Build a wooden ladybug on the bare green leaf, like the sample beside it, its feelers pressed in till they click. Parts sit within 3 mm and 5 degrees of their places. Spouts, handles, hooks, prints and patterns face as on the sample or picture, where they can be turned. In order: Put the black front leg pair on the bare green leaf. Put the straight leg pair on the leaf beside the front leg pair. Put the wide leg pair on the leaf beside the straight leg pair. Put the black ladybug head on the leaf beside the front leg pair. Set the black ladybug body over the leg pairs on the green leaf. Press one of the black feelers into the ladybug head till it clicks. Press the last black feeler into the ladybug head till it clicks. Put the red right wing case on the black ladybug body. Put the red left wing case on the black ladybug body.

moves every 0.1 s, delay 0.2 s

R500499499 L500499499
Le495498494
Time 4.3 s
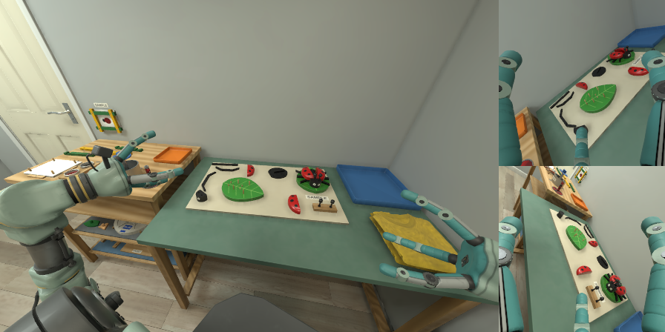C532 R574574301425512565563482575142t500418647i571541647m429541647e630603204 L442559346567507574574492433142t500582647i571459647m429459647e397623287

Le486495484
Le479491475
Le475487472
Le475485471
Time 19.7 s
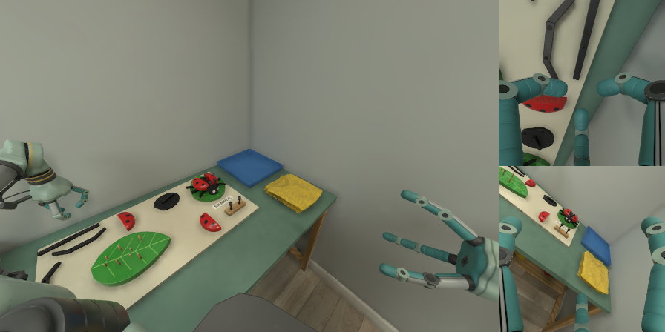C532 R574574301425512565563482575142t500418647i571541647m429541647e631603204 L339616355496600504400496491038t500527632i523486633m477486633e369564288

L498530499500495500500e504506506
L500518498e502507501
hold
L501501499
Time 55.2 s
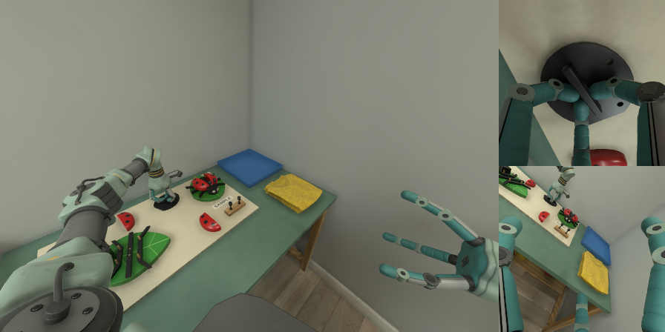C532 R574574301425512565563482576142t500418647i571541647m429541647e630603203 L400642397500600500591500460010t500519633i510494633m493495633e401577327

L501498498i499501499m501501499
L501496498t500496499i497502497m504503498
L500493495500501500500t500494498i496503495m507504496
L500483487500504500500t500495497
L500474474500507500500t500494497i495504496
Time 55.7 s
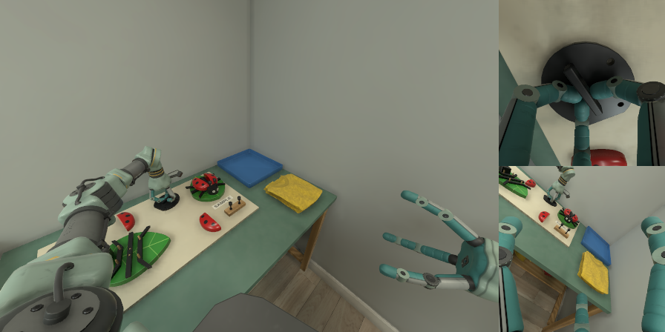C532 R574574301425512565563482576142t500418647i571541647m429541647e630603203 L400642397500600500591500460008t500519633i507496633m492495633e400577327

L500466458501512500500t500495497
L500464444500515500500
L500468433500519500500
L501475426499521500500
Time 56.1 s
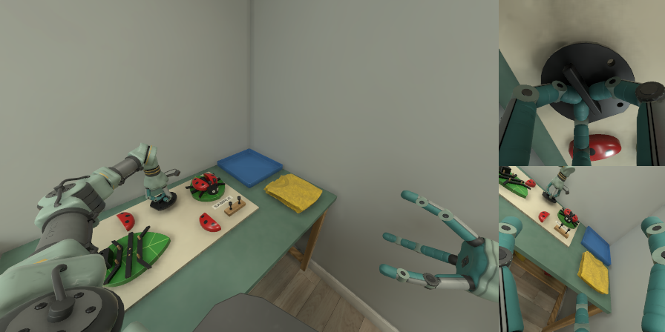C532 R574574301425512565563482576142t500418647i571541647m429541647e630603203 L400635390500600501588501453006t500517633i506495633m494495632e391573319

L502484421499522500500
L502491419499523499500e473444445
L502496419499523499500
L502499422499522499500
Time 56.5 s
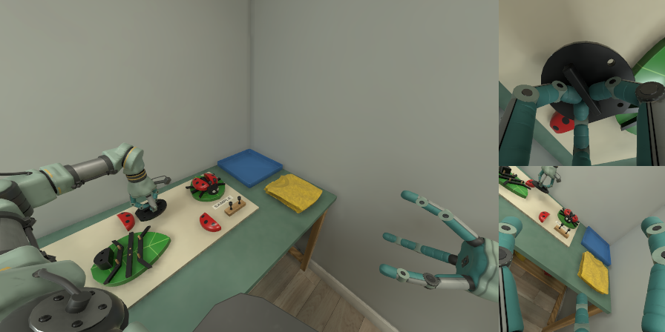C532 R574574301425512565563482576142t500418647i571541647m429541647e630603204 L400626367499600501574502433006t500517632i506495633m494495632e375556301

L501501432499519499500
L501502447499514499500
L501502467499509499500
L501501483
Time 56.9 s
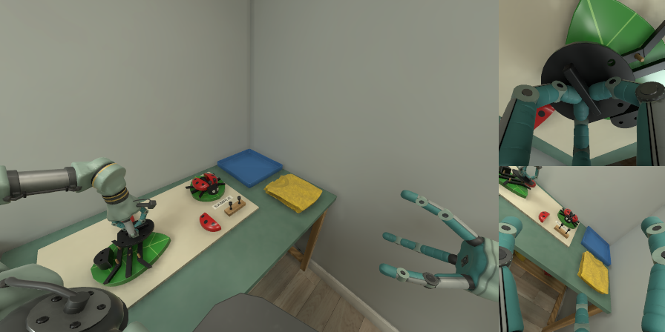C532 R574574301425512565563482576142t500418647i571541647m429541647e630603204 L401625341499600501554501416006t500517632i506495633m494495632e369539283

L500500494
hold
hold
L499499499501500501500
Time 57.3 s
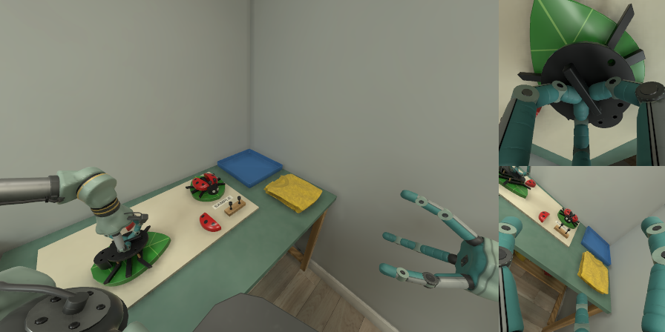C532 R574574301425512565563482576142t500418647i571541647m429541647e630603204 L401626332500600500547500412006t500517632i506495633m494495632e369535278

L499499500502500503500
L500502500503500504500
L500505501503500504500
L500509500
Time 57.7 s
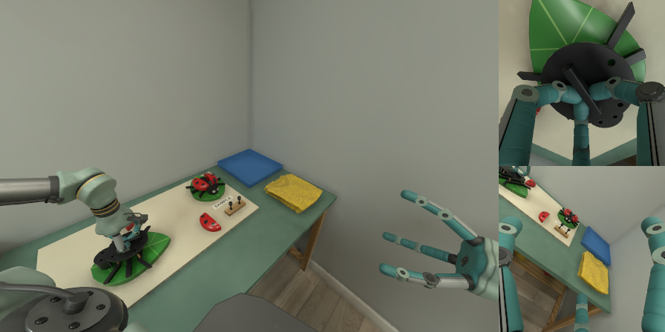C532 R574574301425512565563482575142t500418647i571541647m429541647e630603204 L400626332499600501547501412006t500517632i506495633m494495632e369535278

L500513499
L500514499
L500513499
L500509499
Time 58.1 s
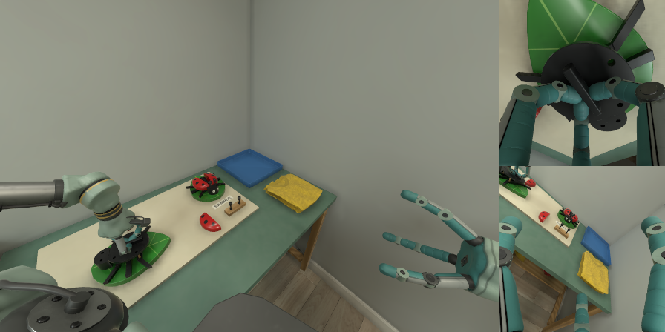C532 R574574301425512565563482575142t500418647i571541647m429541647e630603204 L400630333496600503547505412006t500517632i506495633m494495632e369536279

L500505499
hold
hold
hold
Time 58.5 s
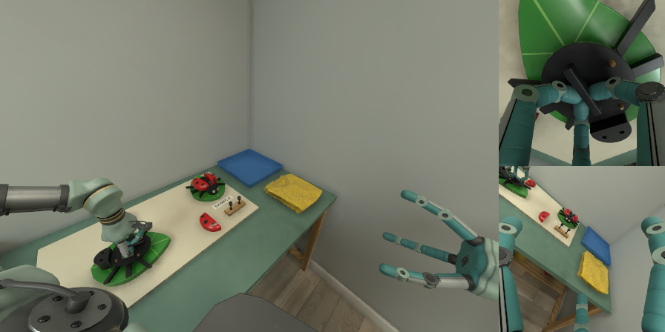C532 R574574301425512565563482575142t500418647i571541647m429541647e630603204 L400634333496600504547505412006t500517632i506495633m494495632e369538281

L500497499t500496498i497503497m503503497
L500496499t500499499i499501499m501501499
L500494499t500501500i501500500m499500500
L501491499t500502500i502499500m498499500
L504483501500499500500t500503500i503498500m497498500e499499496
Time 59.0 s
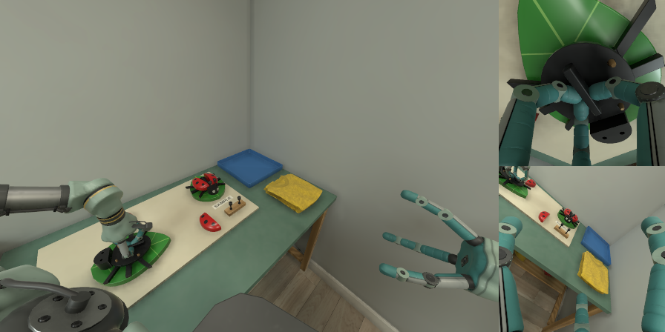C532 R574574301425512565563482575142t500418647i571541647m429541647e630603204 L400634333496600504547505412007t500518633i507495633m494495632e369538281

L510475505500498500500t500504500i504498500m496498500
L524468514500496500500t500512501i514492500m486492500
L540467523500494499500t500508500m487493500
L556474533500491499500t500502500
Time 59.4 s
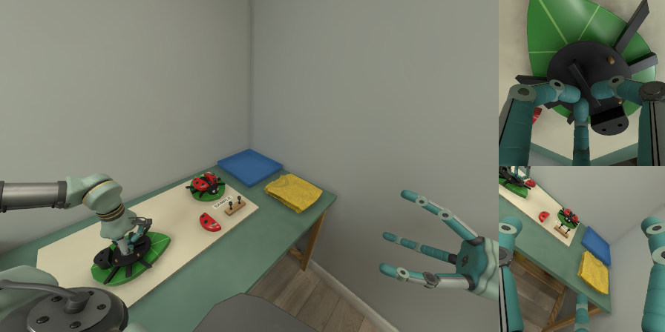C532 R574574301425512565563482575142t500418647i571541647m429541647e630603204 L401629333495600503548505412013t500521633i509494633m491494632e369537280

L566483539500489498500i505498500
L571491542500488498500
L572496542500488498500m499500500e541581572
L573498542499487498500e554574571
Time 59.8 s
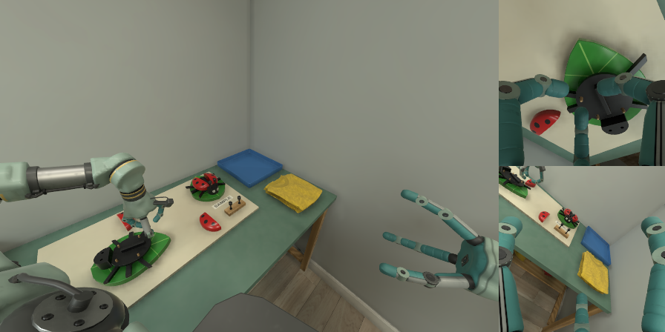C532 R574574301425512565563482575142t500418647i571541647m429541647e630603204 L418620344496600503556505417036t500527633i522487633m478487632e372546293

L574498542499488499500
L575499542499488499500
L575501541500488499500e571515556
L573507541500488499500e568504547
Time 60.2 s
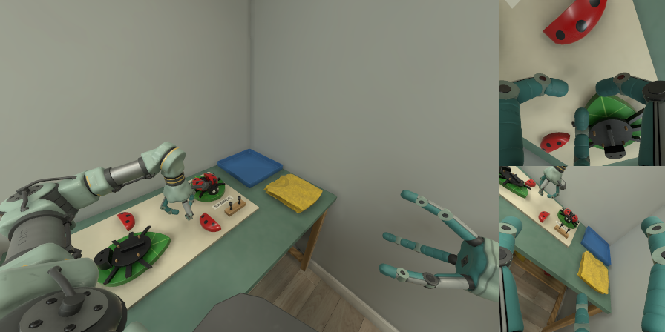C532 R574574301425512565563482575142t500418647i571541647m429541647e630603204 L443620359498600501568502427036t500526633i522487633m478487632e388571317

L567513539501489499500e566502539
L555519532501491499500e555503528
L541522524501493499500
L523519514
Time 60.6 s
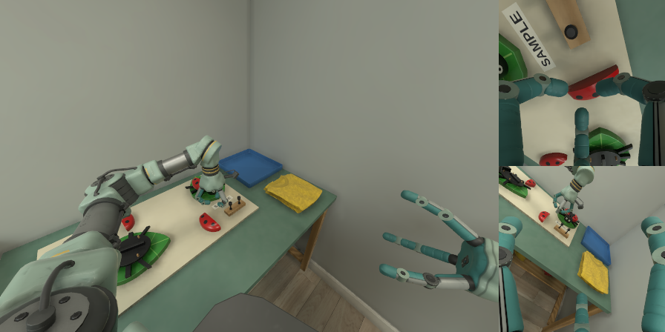C532 R573574301425512565563482575142t500418647i571541647m429541647e630603204 L468622374499600500578501437036t500526633i522487633m478487633e412575334

L510512506
L502506501
L500501499
L500500499500500500500
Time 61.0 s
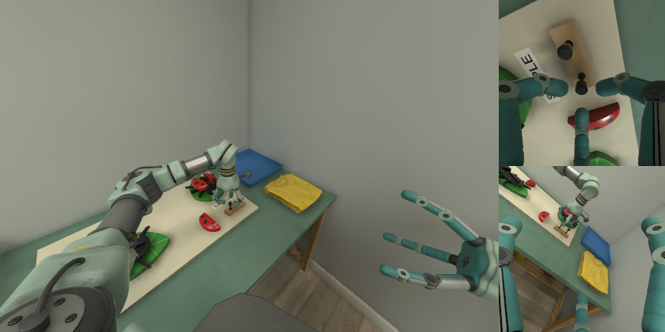C532 R573574301425512565563482575142t500418647i571541647m429541647e630603203 L479628380499600500581501442036t500526633i522487633m478487632e423577339

L500499499
hold
Lt500495500i496502500m503502500
L499502499i495503500m504503500
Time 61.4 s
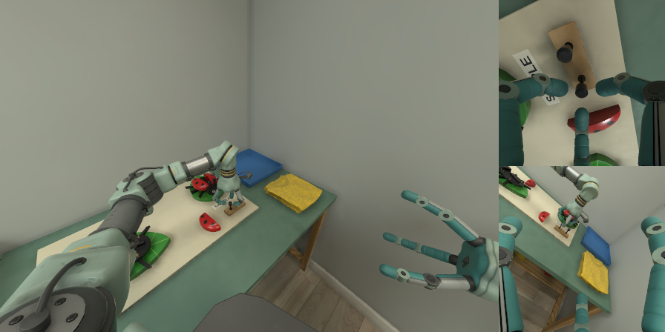C532 R573574301425512565563482575142t500418647i571541647m429541647e630603203 L480629381500600500581501442036t500526633i522487633m478487632e423578339

L499506499t500495500
L499514499t500496500i495503500m504502500
L499520499i495503500m504502500
L499520498t500497499m504502500
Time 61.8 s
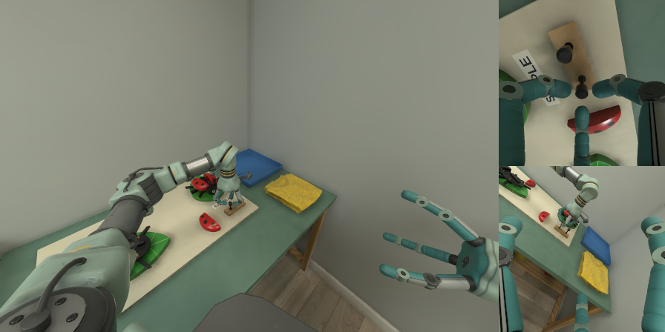C532 R573574301425512565563482575142t500418647i571541647m429541647e630603203 L480630381500600500581501442028t500521633i519489633m481489633e423578339

L499514499t500496499i495503499m504502500
Lt500496500i495503500m504502500
L500501499t500496500i495503500m504502500
Lt500496500i496503500m504503500
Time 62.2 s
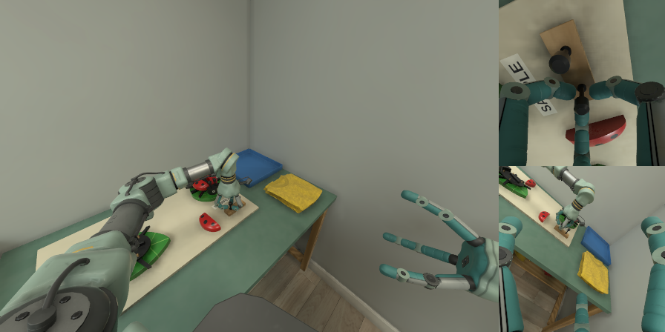C532 R573574301425512565563482575142t500418647i571541647m429541647e630603203 L479637380499600500581501442018t500518632i514492633m485491633e423582338

Lt500496500i495503500m504503500
L500499499t500496500i495503500m504503500
Lt500495500i495502500m505502500
Lt500500499i499500499m501500500
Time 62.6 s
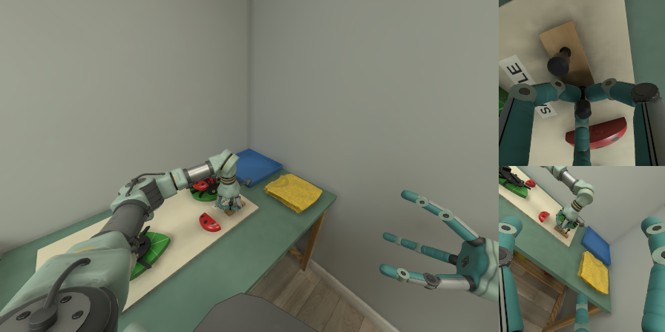C532 R573574301425512565563482575142t500418647i571541647m429541647e630603204 L479637380500600500581501442007t500513633i508496633m489494633e423582338

Lt500498498i496502496m504502497
Lt500496496i493505493m507504494
Lt500494495i491506492m509505492
L499496499t500494496i491505493m508505493
